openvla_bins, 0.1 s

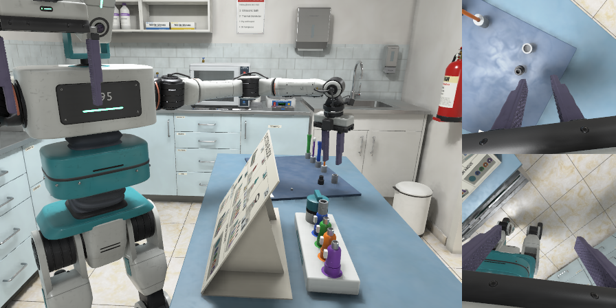R -311 -93 592, -1 95 30, -78 18 -59, 128. L 363 19 1189, 9 92 38, 67 22 -70, 41. Base. Camera 495, 1 -95 -30

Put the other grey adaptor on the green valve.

128 128 128 128 128 128 255 135 128 141 129 133 129 81 128 128 128
